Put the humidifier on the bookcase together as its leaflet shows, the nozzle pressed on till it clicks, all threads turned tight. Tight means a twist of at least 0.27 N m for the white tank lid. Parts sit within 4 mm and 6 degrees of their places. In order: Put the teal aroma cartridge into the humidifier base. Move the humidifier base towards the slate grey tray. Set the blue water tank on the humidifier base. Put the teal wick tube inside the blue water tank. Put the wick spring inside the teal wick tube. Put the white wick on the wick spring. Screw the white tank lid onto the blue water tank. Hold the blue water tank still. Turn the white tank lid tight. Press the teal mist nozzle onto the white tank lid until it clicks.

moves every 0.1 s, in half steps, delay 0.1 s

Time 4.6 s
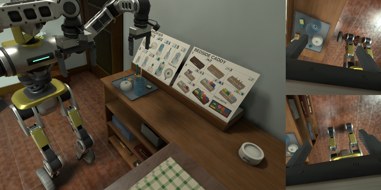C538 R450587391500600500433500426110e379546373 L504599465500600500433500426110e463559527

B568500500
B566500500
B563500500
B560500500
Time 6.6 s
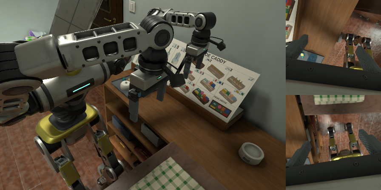C538 R509587344500600500437500422110e441546321 L560599421500600500437500422110e519559478

B503500546
B504500552
B505500558
R502500501 L502500501 B505501563
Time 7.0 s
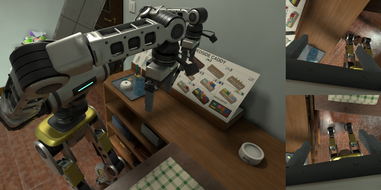C538 R518587356500600500449500414110e454546323 L557598440500600500449500414110e509559489

B505501568
B505500572
L497500501 B505500576
B506500579
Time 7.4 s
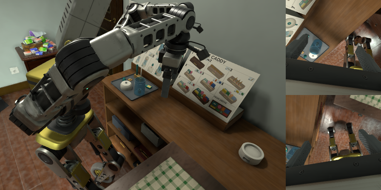C538 R528587376500600500469500405110e472546329 L548599466500600500469500405110e492560503

B506501580
L502500501 B506501581
B506501581
B506500581
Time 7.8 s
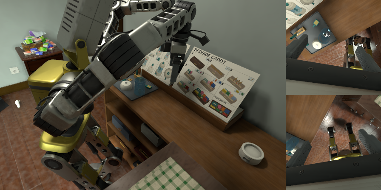C538 R534587404500600500496500400110e495546345 L528598496500600500497500400110e461560516

B506500579
B505500577
B505501574
B505501570
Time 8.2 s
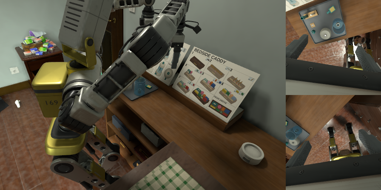C538 R533587425500600500517500402110e506546357 L508598513500600500518500402110e441560519

B505500566
L501500498 B505500560
B504500554
B503500548
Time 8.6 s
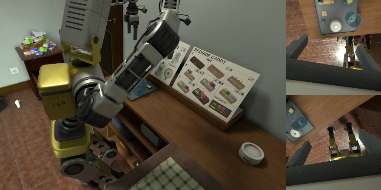C538 R529587444500600500536500407110e515546373 L487598526500600500537500407110e419560519

B503500542
B503500534
R501500498 L503500499 B502500526
B501500519
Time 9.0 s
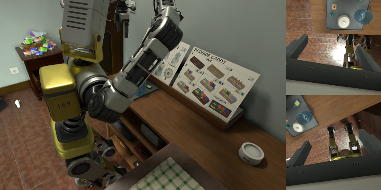C538 R524587455500600500547500412110e520546384 L472598531500600500548500412110e405560516

R501500498 B501500511
hold
L503500499
hold
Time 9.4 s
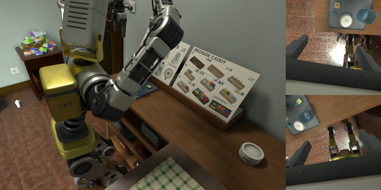C538 R523587458500600500550500413110e521546387 L469598532500600500550500413110e401559515

L500500500
hold
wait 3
L495502504500498500500
L491504508499496497500
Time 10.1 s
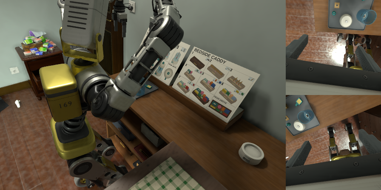C538 R523587458500600500550500413110e521546387 L469598532500600500550500413110e401559515

L485504514498494495500e482508499
L480508519498492495500e479508497
L478512522498490495500e476514498
L475516525498488492500e470520499
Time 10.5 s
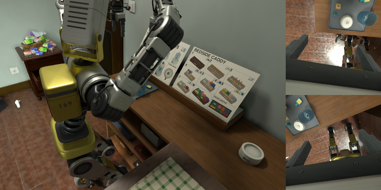C538 R523587458500600500550500413110e521547387 L466600536504600499555497416110e396562515

L472520525496488491500e468524500
L470526524494488490500e467530502
L472532525494486490500e467536502
L476538526494486490500e469540503
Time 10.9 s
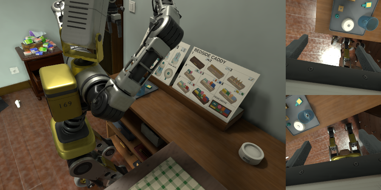C538 R523587458500600500550500413110e521546387 L460605541512599496562490422110e389569515

L481544521493488489500e472544505
L486550517491492488500e475550507
L493556512488494489500e481556510
L505558507488496489500e490556513
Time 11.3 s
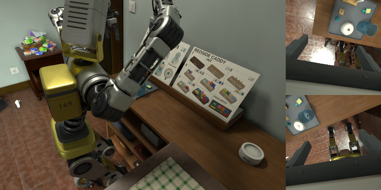C538 R523587458500600500550500413110e521546387 L456614546520598492566481428110e384577516

L515558502490498490500e494552510
L526560494490500490500e502552513
L536558488492504491500e511556518
L547552483492508491500e519552520
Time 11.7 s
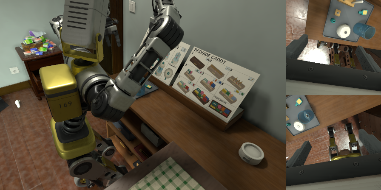C538 R523587458500600500550500413110e521546387 L460629546529594483565467431110e384592519

L554548478493510492500e526542519
L559544473497512494500
L560536472498514495500e536532518
L561528470499514493500e539528520
